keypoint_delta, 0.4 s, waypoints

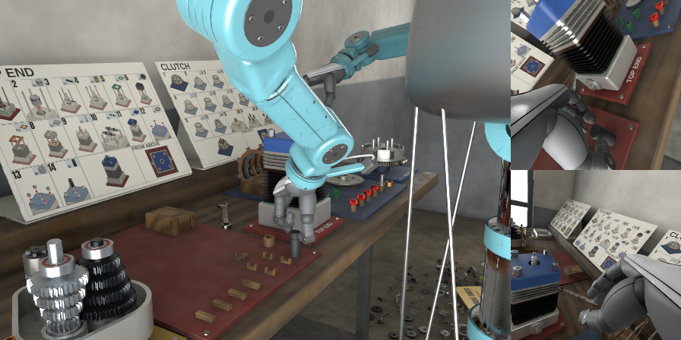R 133 130 1098, -14 86 -49, -98 -19 -5, 21, tips 15 29 125, 21 65 125, 4 65 125. L 63 309 774, 0 100 0, 44 0 -90, 17, tips 17 -24 107, 17 -70 108, 6 -44 74. Base. Camera 340, 0 23 97, 100 1 0

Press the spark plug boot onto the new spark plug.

R500500500496500500504502500t501501500i500500500m500500500 L500508500497500505503500495t500495500i501505500m500500500 B500500500
